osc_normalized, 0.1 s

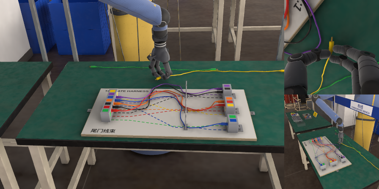R 480 -304 20, 0 0 -100, -100 3 0, 0, tips 0 -14 158, 15 12 160, -15 5 159. Base. Camera 1666 -1317 882, -68 51 -52, 62 78 -6

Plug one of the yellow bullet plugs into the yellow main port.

[0.001, -0.001, 0.002, 0.000, 0.000, 0.000, 1.00, 0.000, 0.000, 0.000, 0.000, 0.000, 0.000, 0.000, 0.000, 0.000, 0.000, 0.000, 0.000]
